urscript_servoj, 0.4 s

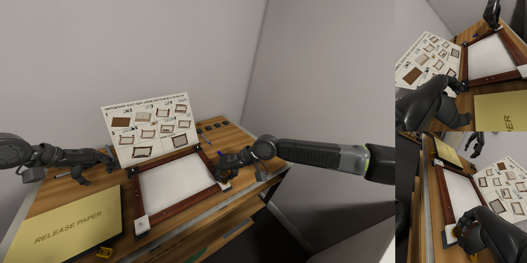R joints 103 48 -110 106 107 -40 -29, 463 -112 53, 1 1 -100, 24 97 1, 10, tips 7 36 122, 23 64 125, 6 57 122, -10 42 56, -22 41 51. L joints 96 88 -85 116 99 -58 -11, 422 350 135, 0 0 -100, -79 61 0, 51, tips 15 -13 124, 24 -80 126, 6 -80 126, -10 -40 66, -21 -39 60. Torso joints 230. Base. Head 0 30. Camera 137 0 533, 81 0 -59, 0 -100 0
servoj([1.7909, 0.8342, -1.9114, 1.8484, 1.8758, -0.6961, -0.4981]) # right
rq_move(228) # right
set_thumb([0.007, 0.036, 0.122]) # right
set_index([0.023, 0.064, 0.125]) # right
set_middle([0.006, 0.057, 0.122]) # right
set_ring([-0.010, 0.042, 0.056]) # right
set_little([-0.022, 0.041, 0.051]) # right
servoj([1.6738, 1.5365, -1.4883, 2.0280, 1.7219, -1.0082, -0.1903]) # left
rq_move(119) # left
set_thumb([0.015, -0.013, 0.124]) # left
set_index([0.024, -0.080, 0.126]) # left
set_middle([0.006, -0.080, 0.126]) # left
set_ring([-0.010, -0.040, 0.066]) # left
set_little([-0.021, -0.039, 0.060]) # left
set_torso([0.230])
set_base([0.000, 0.000, 0.0000])
set_head([-0.0016, 0.5231])

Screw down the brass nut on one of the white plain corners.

servoj([1.7974, 0.8341, -1.9181, 1.8629, 1.8667, -0.6992, -0.4820]) # right
set_thumb([0.015, 0.032, 0.123]) # right
set_index([0.024, 0.063, 0.124]) # right
set_middle([0.007, 0.064, 0.125]) # right
set_ring([-0.010, 0.041, 0.058]) # right
set_little([-0.021, 0.041, 0.052]) # right
servoj([1.6734, 1.5374, -1.4884, 2.0289, 1.7217, -1.0076, -0.1904]) # left
set_index([0.024, -0.079, 0.126]) # left
set_middle([0.006, -0.079, 0.126]) # left
set_ring([-0.010, -0.041, 0.065]) # left
set_base([0.000, 0.000, 0.0001])
set_head([-0.0034, 0.5224])
